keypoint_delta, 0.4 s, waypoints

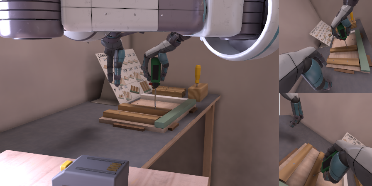R 67 221 1345, -2 100 4, -89 -4 44, 35, tips 9 27 152, 31 79 154, 8 87 155. L -87 195 1135, 0 100 0, 19 0 -98, 60, tips 21 -18 154, 29 -98 155, 6 -98 154. Base. Camera 1259, 0 21 98, 100 0 0

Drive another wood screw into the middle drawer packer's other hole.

R503514500484500507512500493t511535491i498482493m500485495 L500500500500500504501500495t501500500i500500500m500500500 B500500500
